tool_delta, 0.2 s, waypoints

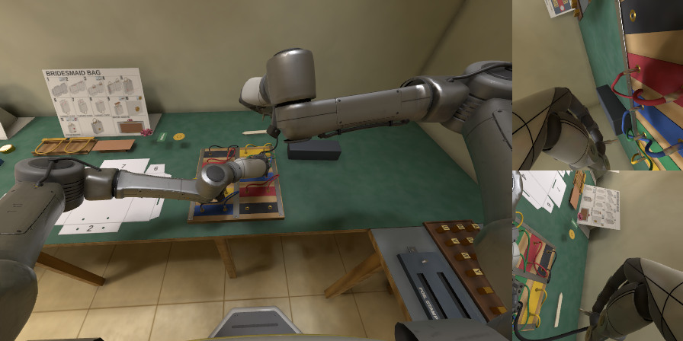R 24 308 490, 32 76 57, -86 -2 52, 0, tips 18 42 123, 20 58 124, 7 49 67, -11 47 61. L 10 515 505, 12 37 92, -99 2 12, 0, tips 18 -43 123, 20 -58 124, 7 -47 69, -11 -45 61. Base. Head -2 49. Camera 627, 0 75 66, 100 0 0

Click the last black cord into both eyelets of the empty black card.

R520476548488491489501t501510495i502490494r500500500 L506502487t501489496i501510495m500499499r500500500 B500500500
